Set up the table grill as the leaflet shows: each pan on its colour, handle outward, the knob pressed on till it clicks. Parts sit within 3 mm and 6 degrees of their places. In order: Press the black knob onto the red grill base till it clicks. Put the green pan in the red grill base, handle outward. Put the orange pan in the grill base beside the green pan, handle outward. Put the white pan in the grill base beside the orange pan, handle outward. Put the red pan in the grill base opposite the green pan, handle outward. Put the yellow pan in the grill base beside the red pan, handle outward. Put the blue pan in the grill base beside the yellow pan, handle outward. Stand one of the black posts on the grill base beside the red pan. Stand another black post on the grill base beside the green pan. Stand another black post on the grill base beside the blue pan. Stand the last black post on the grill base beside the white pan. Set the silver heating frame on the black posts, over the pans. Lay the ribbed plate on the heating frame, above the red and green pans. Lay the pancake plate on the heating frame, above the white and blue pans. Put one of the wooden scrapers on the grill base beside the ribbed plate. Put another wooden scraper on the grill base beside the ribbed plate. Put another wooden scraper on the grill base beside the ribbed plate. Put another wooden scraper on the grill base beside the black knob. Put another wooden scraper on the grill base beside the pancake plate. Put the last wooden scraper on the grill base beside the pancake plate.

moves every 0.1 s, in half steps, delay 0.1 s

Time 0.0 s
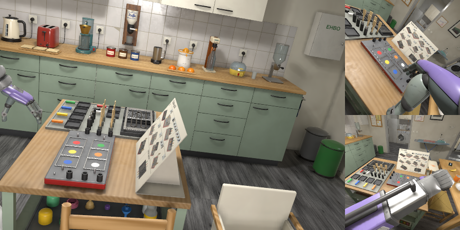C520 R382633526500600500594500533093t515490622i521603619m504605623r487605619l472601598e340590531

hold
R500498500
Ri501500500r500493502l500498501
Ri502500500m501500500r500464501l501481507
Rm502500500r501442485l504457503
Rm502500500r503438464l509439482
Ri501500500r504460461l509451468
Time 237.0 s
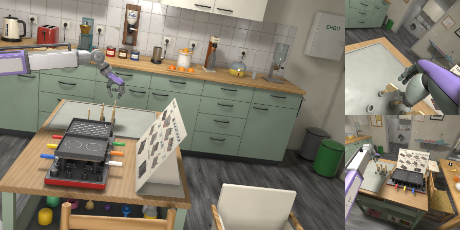C520 R445645668500600500598500519023t515529622i524567623m506567623r492532579l482532570e396599649

hold
hold
hold
hold
hold
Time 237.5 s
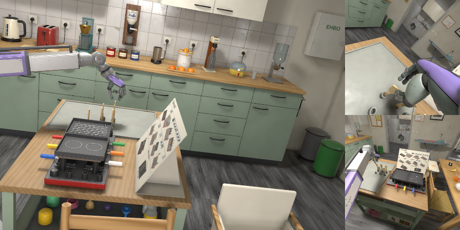C520 R446647670500600500598500518023t515529622i524567623m506567623r492532579l482532570e396601651

R499498496
hold
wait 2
R499506496
R499514496502500499500
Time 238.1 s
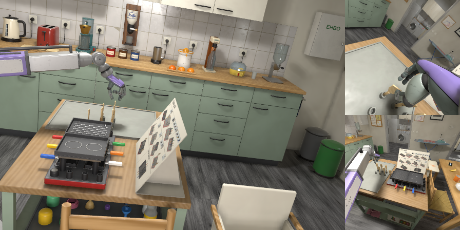C520 R446648670500600500598500518023t515529622i524567623m506567623r492532579l482532570e396601651

R500520497
R499522498t500502500m500498500
R497522497t500501500m500499500
R497518497t500505499i500498500m500497499r500499498l501500499
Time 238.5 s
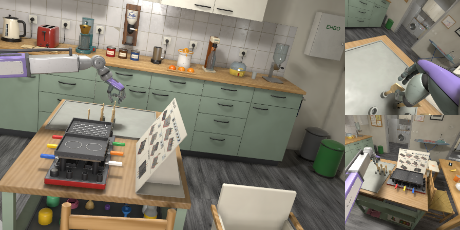C520 R446652669500600500598500518022t515529622i524567623m506566623r492532579l482532570e396605650

R499514498t500501500i500500501m500499500r500500499l500500501
R499508498t500499500i500499500l500500501
Rt500504499i500499499m500497499r500500499l501500500
Rt500500501i500498500m500499500r499500500l500500501
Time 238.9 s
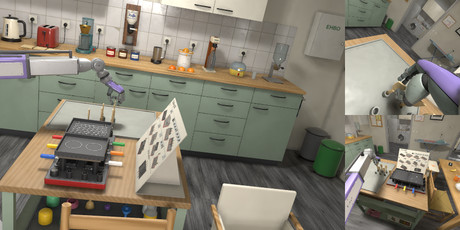C520 R446655669500600500598500518019t515531622i524566623m506564623r492532578l482532570e396608650

Rt500502500i500496500m500497500
Rt500503501i500497500m500496501
Rt500505500i500495499
Ri500495499m500495500r501500499l501501500
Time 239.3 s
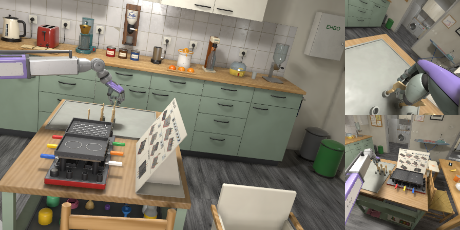C520 R446655669500600500598500518012t515534622i524562623m506560623r491532579l481532571e396608650

Rt500505500m500494500
Rt500504500i500499500m500494500
Rt500504500i500499500m500495500
Rt500500499i500496499m500499500
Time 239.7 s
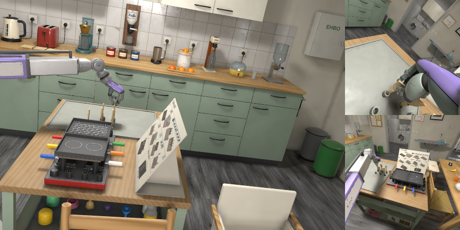C520 R446655669500600500598500518003t515539622i524559622m506554624r492532578l482532570e396608650

Rt500499499
Rt500503499i500499500m500497499
Rt501509498i499500500m499495498r500499498l501500499
Rt501512496i499499500m499494497r500499496l501499496
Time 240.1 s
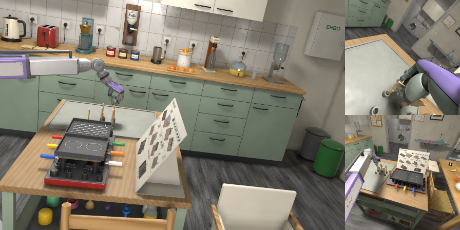C520 R446655669500600500598500518002t515538622i524556622m507553624r492532578l482532570e396608650

hold
Ri499496499m500494497r500499496l501499496
Rt500508497r500499496l502499496
Rr500499496
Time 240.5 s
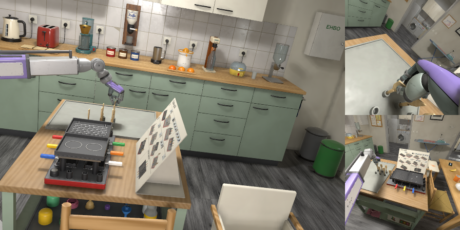C520 R446655669500600500598500518000t516540622i523557622m506553623r492531574l483531566e396608650

Ri500497499r500499496l501500496
R499488498r500499496l501500497
R499468498
R500452497t500509497r500499496l500500497
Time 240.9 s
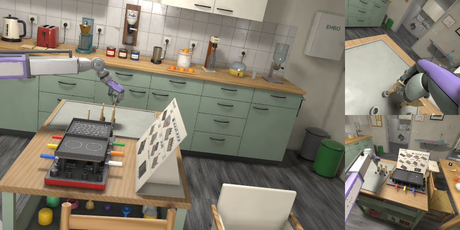C520 R446654669500600500598500518000t515540622i524557622m507553623r492529570l484531561e396607650

R500442497
R516438488r500500496
R543438476
R565448459
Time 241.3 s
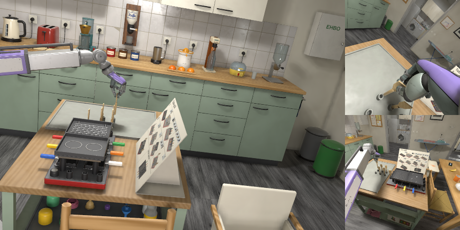C520 R448642668500600500598500518000t515540622i524557622m507553623r492529566l483531558e397597650

R576462444500502500500r499500497
R569478427
R550488411
R522492398
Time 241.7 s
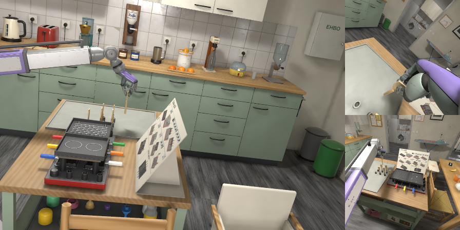C520 R463635655500600500598500517000t515540622i524557622m507553623r492529565l483531558e412590641

R493496395
R467498399
R448498404
R435500411
